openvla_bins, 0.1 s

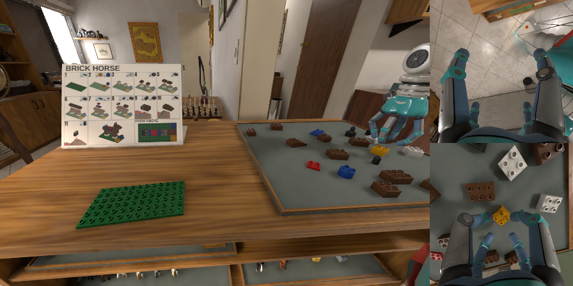R 530 -15 472, 0 89 45, 42 41 -81, 43, tips 0 -29 123, 28 0 123, 0 28 123, -28 0 123. L -399 -142 -179, 1 89 46, 82 -27 51, 126, tips 0 73 123, 73 0 123, 0 -73 123, -73 0 123. Base. Head -35 28. Camera 1099, 0 -89 -46

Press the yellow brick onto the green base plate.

128 128 128 128 128 128 88 128 128 128 128 128 128 128 128 128 128 128 128 128 128 128 128 128 128 255 128 128 128 128 128 128 128 128 128 128 128 128 128 128 128 128 128
